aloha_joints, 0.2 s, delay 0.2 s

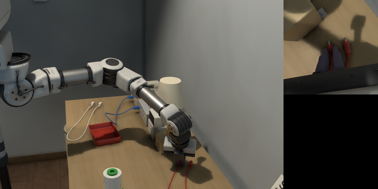R joints -24 91 106 88 107 90 49, 805 -101 765, 17 36 -92, 91 -42 0, 12. Torso joints 590. Base. Camera 430 -1141 1494, 20 90 -38, 98 -21 0
[-0.414, 1.583, 1.845, 1.530, 1.860, 1.564, 0.849, 0.11, 0.590, 0.000, 0.000, 0.000]

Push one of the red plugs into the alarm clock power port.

[-0.415, 1.587, 1.843, 1.532, 1.856, 1.564, 0.851, 0.05, 0.590, 0.000, 0.000, 0.000]
